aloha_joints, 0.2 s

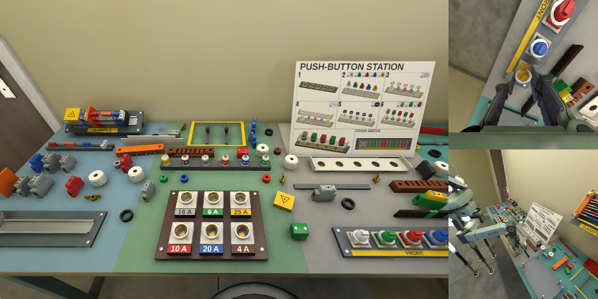R joints 90 100 -81 86 -80 99 -144, 613 -400 58, 0 1 -100, 62 78 1, 30. Torso joints 570. Base. Camera 232 31 484, 67 27 -69, 38 -93 0
[1.571, 1.753, -1.417, 1.503, -1.388, 1.735, -2.510, 0.25, 0.570, 0.000, 0.000, 0.000]

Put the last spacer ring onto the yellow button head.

[1.576, 1.739, -1.429, 1.515, -1.400, 1.720, -2.507, 0.21, 0.570, 0.000, 0.000, 0.000]
